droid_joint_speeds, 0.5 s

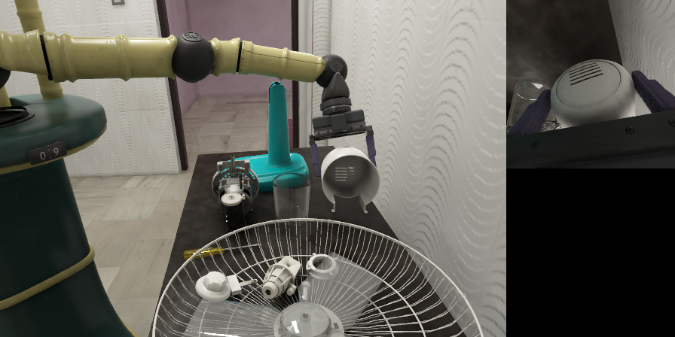R joints -70 92 -67 27 -140 -76 -71, 504 526 845, 39 -31 -87, 81 56 16, 108. Torso joints 712. Camera 865 -138 1181, -64 65 -41, 73 68 -6

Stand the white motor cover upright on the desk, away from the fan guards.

[-0.01, -0.38, 0.31, 0.73, 0.40, 0.54, -0.41, 0.11, 0.000]
